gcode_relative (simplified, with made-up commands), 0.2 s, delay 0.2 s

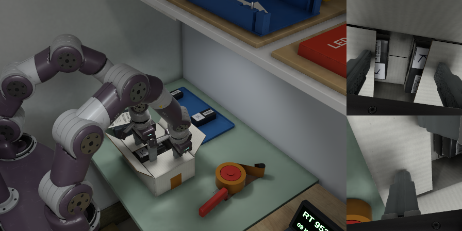R 493 -113 118, 16 25 -95, 12 95 27, 0. L 428 -12 113, 3 0 -100, 15 99 1, 94. Base. Camera -114 -816 1027, 51 60 -62, 74 -67 -4

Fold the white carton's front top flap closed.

T1 G91 G1 X21.5 Y-4.9 Z36.8 A1.1 B-2.0 C-0.6 S0.0
T2 G91 G1 X-0.4 Y-0.1 Z0.2
